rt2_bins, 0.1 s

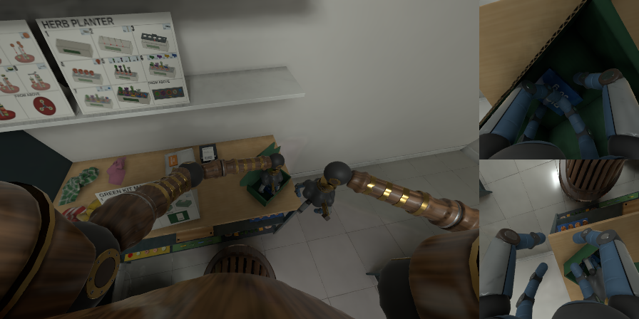R 407 -302 211, 0 0 -100, 71 71 0, 80, tips 0 -50 179, 50 0 179, 0 50 179, -50 0 179. L 572 -139 24, 0 0 -100, -75 66 0, 85, tips 0 52 179, 8 0 164, 0 -52 179, -7 0 164. Base. Head 5 55. Camera 109 2 966, 57 5 -82, 9 -100 0

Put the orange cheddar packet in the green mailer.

0 128 128 128 128 128 128 151 128 128 128 128 128 128 128 128 128 128 128 128 127 128 137 128 128 128 144 128 128 128 128 128 128 128 128 128 128 128 128 128 128 128 128 128
